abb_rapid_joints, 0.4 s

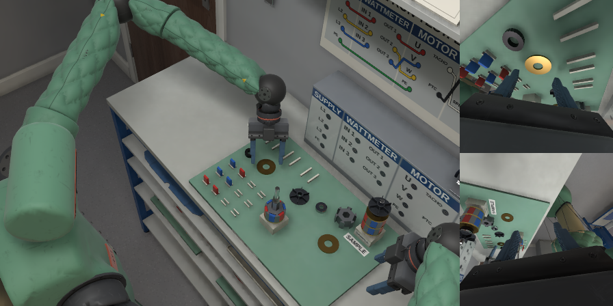R joints -36 112 47 107 136 -94 88, 618 -424 210, -27 37 -89, -81 -59 0, 68. L joints 112 40 -114 110 -52 63 -68, 672 55 52, -25 -38 -89, 83 -56 0, 68. Torso joints 512. Camera 94 -678 1246, 33 53 -78, 85 -53 0
T_ROB_R: MoveAbsJ [-36.4,111.7,47.0,107.4,135.8,-93.8,87.9], vmax, fine, tool0;
T_ROB_R: g_MoveTo 68.2;
T_ROB_L: MoveAbsJ [112.5,39.9,-113.7,110.5,-51.6,63.3,-67.7], vmax, fine, tool0;
T_ROB_L: g_MoveTo 68.3;
Set_torso [512.1];

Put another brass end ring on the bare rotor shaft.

T_ROB_L: MoveAbsJ [111.3,39.7,-114.0,110.4,-52.5,62.6,-67.8], vmax, fine, tool0;
